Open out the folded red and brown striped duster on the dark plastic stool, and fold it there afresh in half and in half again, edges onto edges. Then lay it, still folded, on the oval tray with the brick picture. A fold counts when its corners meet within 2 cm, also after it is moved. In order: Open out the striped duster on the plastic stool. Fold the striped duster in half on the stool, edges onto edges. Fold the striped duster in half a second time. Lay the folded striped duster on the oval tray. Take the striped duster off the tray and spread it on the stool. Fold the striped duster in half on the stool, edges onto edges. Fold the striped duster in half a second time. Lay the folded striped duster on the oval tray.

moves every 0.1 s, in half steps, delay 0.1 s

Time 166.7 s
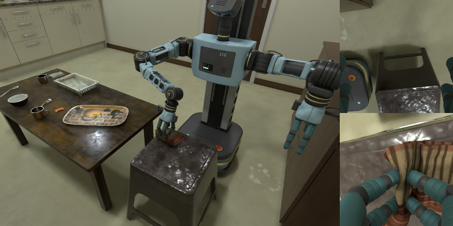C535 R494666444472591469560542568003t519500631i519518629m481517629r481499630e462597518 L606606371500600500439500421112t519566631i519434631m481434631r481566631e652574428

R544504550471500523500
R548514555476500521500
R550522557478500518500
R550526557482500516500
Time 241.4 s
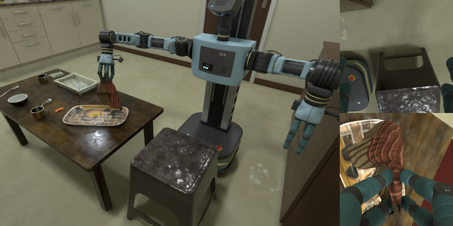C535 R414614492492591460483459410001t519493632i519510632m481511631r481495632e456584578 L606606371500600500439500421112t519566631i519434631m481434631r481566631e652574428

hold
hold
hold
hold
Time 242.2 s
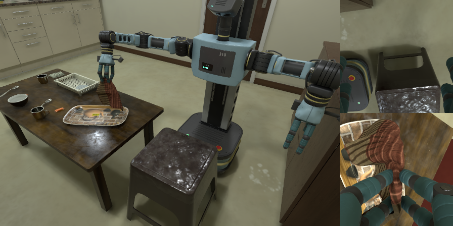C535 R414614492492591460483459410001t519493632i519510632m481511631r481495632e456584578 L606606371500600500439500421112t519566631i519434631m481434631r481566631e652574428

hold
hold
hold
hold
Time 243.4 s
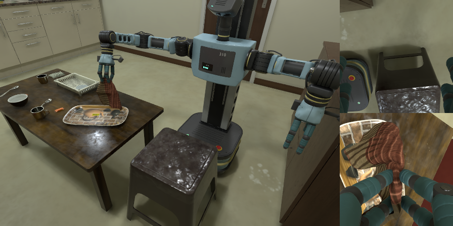C535 R414614492492591460483459410001t519493632i519510632m481511631r481495632e456584578 L606606371500600500439500421112t519566631i519434631m481434631r481566631e652574428

hold
hold
hold
hold
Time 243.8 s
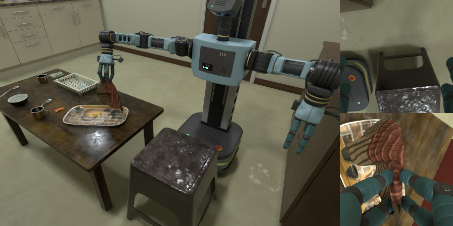C535 R414614492492591460483459410001t519493632i519510632m481511631r481495632e456584578 L606606371500600500439500421112t519566631i519434631m481434631r481566631e652574428

hold
hold
hold
Re498492499 Le497500500
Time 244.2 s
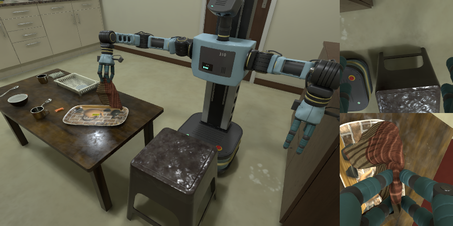C535 R414614492492591460483459410001t519493632i519510632m481511631r481495632e456584578 L606606371500600500439500421112t519566631i519434631m481434631r481566631e652574428

R503500500
R519498476502488507500
R543498439508470516500e487490462 Le497500500
R565496404509454525500
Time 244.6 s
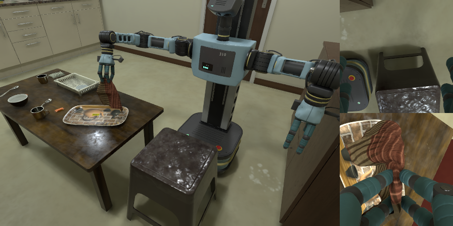C535 R416614490492591460487459410001t519493632i519510632m481511631r481495632e456583576 L606606371500600500439500421112t519566631i519434631m481434631r481566631e652574428

R576494387511446529500
R580494385511442531500
R580496385511442531500
R580496385509442530500
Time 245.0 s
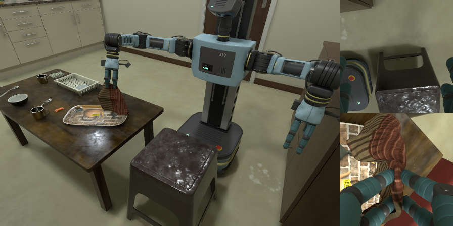C535 R428614471488592463523466409001t519493632i519510632m481511631r481495632e452581562 L606606371500600500439500421112t519566631i519434631m481434631r481566631e652574428

R580498385509442530500
R580498385509442530500
R579500387509442530500e511486389
R579502387509442530500e519484388
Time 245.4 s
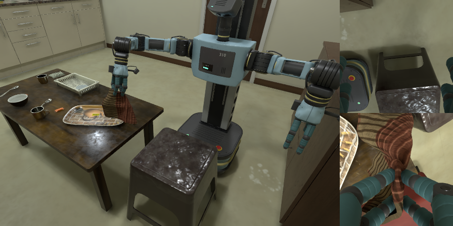C535 R442614451484592464558479421001t520493632i519510632m481511631r481495632e452579543 L606606371500600500439500421112t519566631i519434631m481434631r481566631e652574428

R578504388509442530500e529482388 Le497506495
R577506390508444532500
R574510390507444533500
R572510392507444533500
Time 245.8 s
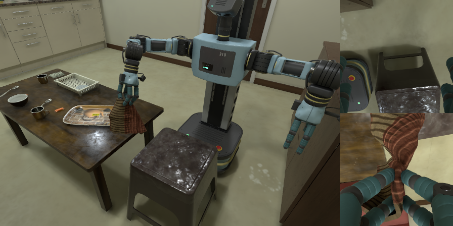C535 R455615431480591464583497445001t520493632i519510632m481511631r481495632e458577524 L606606371500600500439500421112t519566631i519434631m481434631r481566631e652575428

R571514393507444533500
R573516394506444535500
R571518393504444534500
R570518395506444535500e584502413
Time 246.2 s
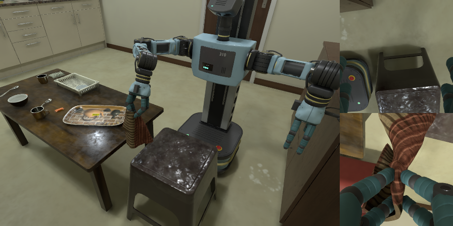C535 R467617412474588461595517475001t521493632i519510632m481511631r481495632e469577507 L606606371500600500439500421112t519566631i519434631m481434631r481566631e652575428

R570520395506444535500e595504415
R569520396506444535500
R568522398504444534500
R558534410505450529500
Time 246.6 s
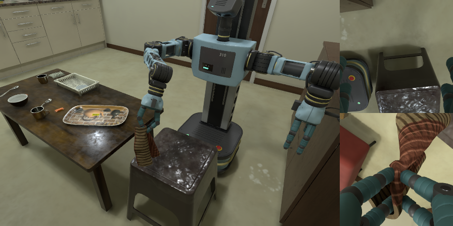C535 R480621394471585456593536509001t521493632i519510632m481511631r481496632e486578492 L606606371500600500439500421112t519566631i519434631m481434631r481566631e652575428

R547552425503460522500
R530574449500476516500t497528481
R517586472498488509500r500536470e623554472
R510578497499494504500e543544491
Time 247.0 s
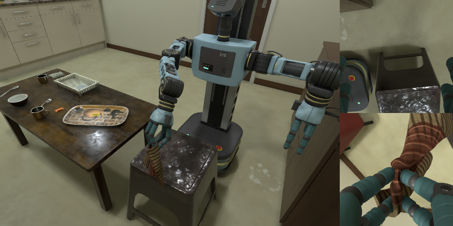C535 R488630381471582451583547530000t521493632i519510632m481511631r481496632e509586484 L606606371500600500439500421112t519566631i519434631m481434631r481566631e652575428

R514558518504496501500e459534511
R517538536507496501500e407522521 Le498498499
R526526551510492500500
R538512565511490499500
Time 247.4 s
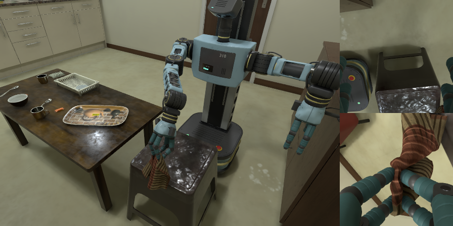C535 R491641383471583453582547534000t521493632i519510632m481511631r481496631e499590486 L606606371500600500439500421112t519566631i519434631m481434631r481566631e651575428

R547508580516486500500
R550508588517484501500
R551512591516482502500
R552520589511482506500
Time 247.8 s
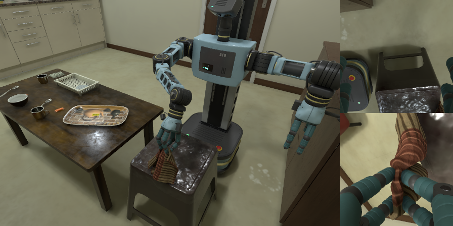C535 R499642396474587457578545544000t521493632i519510632m481511631r481496631e486590492 L606606371500600500439500421112t519566631i519434631m481434631r481566631e652575428

R550528588508480509500
R550534585506480512500e465504526
R549538584506478512500
R548542581503480512500
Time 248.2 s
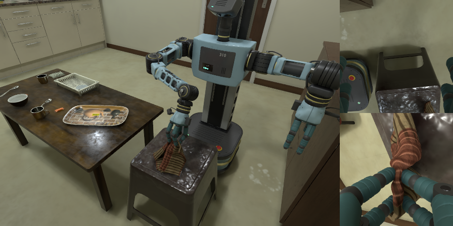C535 R508647410474587457569548554000t521493632i519510632m481511631r481496631e479591497 L606606371500600500439500421112t519566631i519434631m481434631r481566631e652575428

R545548579503480512500
R543554575502480514500
R541558571502480514500
R541558568500480516500
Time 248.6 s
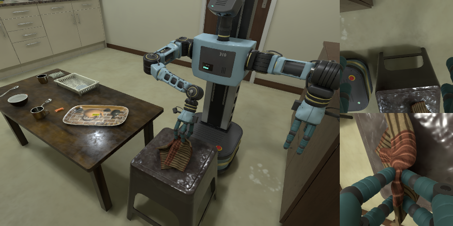C535 R516656423472585455558552562000t521493632i519510632m481510631r481496631e476594500 L606606371500600500439500421112t519566631i519434631m481434631r481566631e652575428

R541558565499482514500
R541554565496486512500
R539550564495492509500
R539548564494494508500
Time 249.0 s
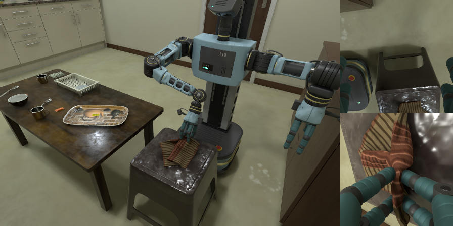C535 R523665434470581450547558567000t521493632i519510632m481510631r481496631e477599500 L606606371500600500439500421112t519566631i519434631m481434631r481566631e652575428

R534540554494496508500
R522526537
hold
hold
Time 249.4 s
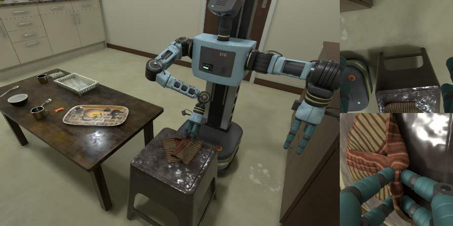C535 R528672442468579447543562566000t521493632i519510632m481510631r481496631e479603499 L606606371500600500439500421112t519566631i519434631m481434631r481566631e652575428

hold
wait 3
R497500500
hold
hold
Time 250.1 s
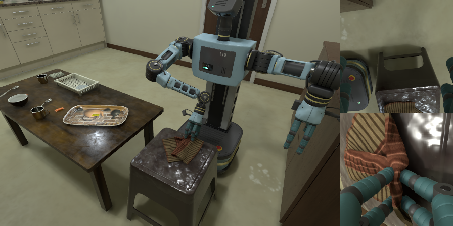C535 R528672442468579447543562566000t522493632i519510632m481510631r481496631e479603499 L606606371500600500439500421112t519566631i519434631m481434631r481566631e652575428

hold
Rt497528482
Rt497521487i500468478m500469480r500528479
Rt497502495i500490492m500490493r500506493
Rt497485499i500511499m500510499r500484499
Rt497482500i500516500m500515500r500479500
Rt498481501i500519501m500518501r500478501
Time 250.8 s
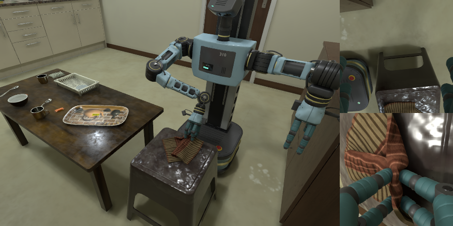C535 R528672442468579447543562566009t519486630i519512630m481512630r481490630e479603499 L606606371500600500439500421112t519566631i519434631m481434631r481566631e652575428

Rt500491501i500511501m500511501r500487501
Rt500498500i500504500m500504500r500496500
hold
hold
R511492521t500503500i500496500m500497500r500503500e500494497
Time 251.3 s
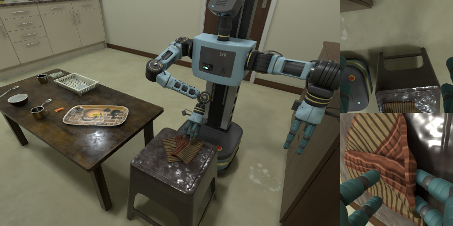C535 R528672442468579447543562566036t518474631i519526631m481525631r481474631e479603499 L606606371500600500439500421112t519566631i519434631m481434631r481566631e652575428

R520482539501500498500t500504499i500494499m500495499r500506499
R522462543513500493500t500512496i500481494m500482494r500519494
R517446531528502484500t500505499i500493498m500493498r500507498
R511440509536508477500t500512497i500482494m500482494r500518494
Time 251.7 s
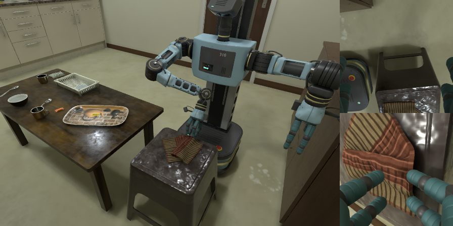C535 R531667448471583452545556570015t518483629i519514628m481514628r481486628e478600499 L606606371500600500439500421112t519566631i519434631m481434631r481566631e652575428

R510444490535516472500t500495502i500508503m500508503r500492503
R506456479525532474500
R506468477514546478500t500492503m500512504
R506478477506556482500
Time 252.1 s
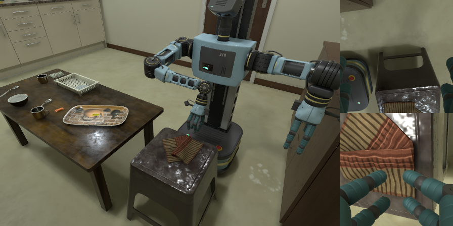C535 R533659446479593471563536569024t518479630i519519631m481520630r481481630e478598499 L606606371500600500439500421112t519566631i519434631m481434631r481566631e652575428

R507482475504560482500
R507486472504562482500
R505486471504560482500i500501500
R506486469502560484500
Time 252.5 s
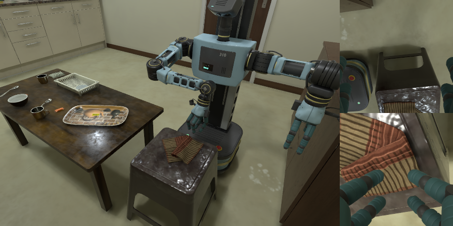C535 R534657442480596482587526542027t518478631i519521631m481522631r481478631e483600496 L606606371500600500439500421112t519566631i519434631m481434631r481566631e652575428

R506486469502560484500
R506486469502560484500
R506486469504560482500
R506486469504560482500
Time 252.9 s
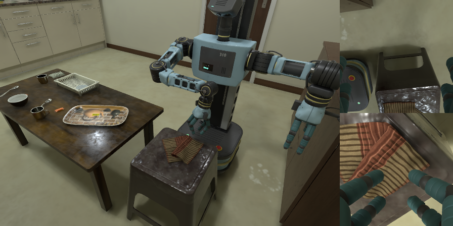C535 R535655436484598490598516508028t518478631i519522631m481522631r481478631e488602493 L606606371500600500439500421112t519566631i519434631m481434631r481566631e652575428

R505486471504560482500e527500485
R505486471502560484500e523494487
R505486471502558484500e523494487
R505486471502558484500e524500489
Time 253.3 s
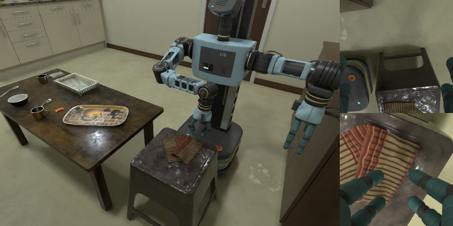C535 R536652431492600497596507473028t518478631i519522631m481522631r481478631e492602491 L606606371500600500439500421112t519566631i519434631m481434631r481566631e652575428

R505486471502556484500
R502490481501540488500
R502496491
hold
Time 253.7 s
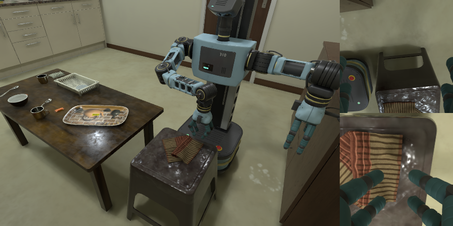C535 R537651427499600500586501449028t518478631i519522631m481522631r481478631e495602490 L606606371500600500439500421112t519566631i519434631m481434631r481566631e652575428

hold
hold
R491528498500504500500
R482558494500506500500
R477582490500508500500
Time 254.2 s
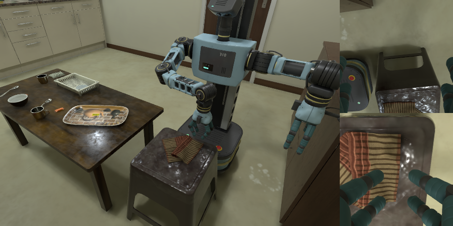C535 R536655426499600500585501448028t518478631i519522631m481522631r481478631e495604491 L606606371500600500439500421112t519566631i519434631m481434631r481566631e652575428

R474588487500510500500
R476590489497510500500
R477586490497510500500
R482574494
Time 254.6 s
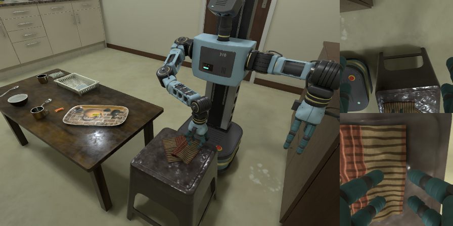C535 R532669424500600500582501443028t518478631i519522631m481522631r481478631e497610492 L606606371500600500439500421112t519566631i519434631m481434631r481566631e652575428

R490556497
R497534500
R499514502
hold
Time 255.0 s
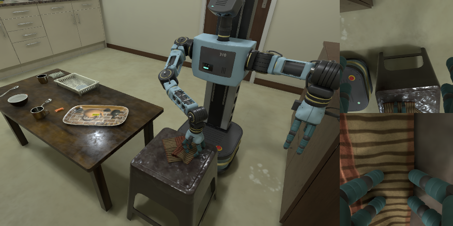C535 R531678423499600500581500442028t518478631i519522631m481522631r481478631e499612492 L606606371500600500439500421112t519566631i519434631m481434631r481566631e652575428

hold
Rt500505500i500495500m500496500r500504500
hold
Rt500505500m500496500r500504500
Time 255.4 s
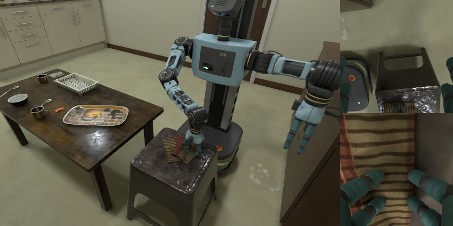C535 R531678423499600500581501442022t518481631i519519631m481520631r481480631e499612492 L606606371500600500439500421112t519566631i519434631m481434631r481566631e652575428

Rt500505500i500495500m500496500r500504500
Rt500505500i500495500m500496500r500504500
Rt500505500i500495500m500496500r500504500
Rt500505500i500495500m500496500r500504500
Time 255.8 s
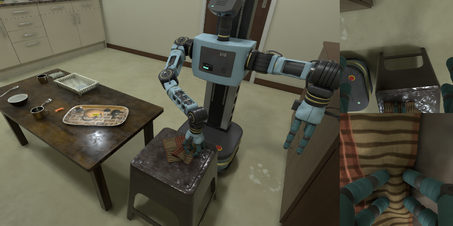C535 R531678423499600500581501442012t518486631i519514631m481515631r481484631e499612492 L606606371500600500439500421112t519566631i519434631m481434631r481566631e652575428

Rt500505500i500495500m500496500r500504500
Rt500505500i500495500m500496500r500504500
Rt500505500i500495500m500496500r500499500
Rt500500499i500494499m500495500
Rt500500499i500493499m500495500
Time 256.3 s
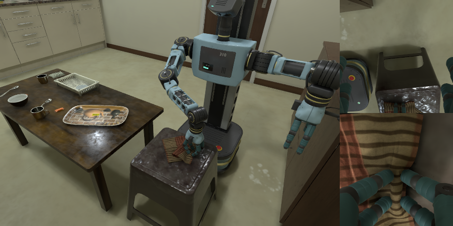C535 R531678423499600500581500442006t518489631i519511632m481511631r481485631e499612492 L606606371500600500439500421112t519566631i519434631m481434631r481566631e652575428

Ri500498499m500495500
Rm500494500
Rt500500501m500494499
Rm500493499r500500501
Rt500501500i500497499m500496499r500502500
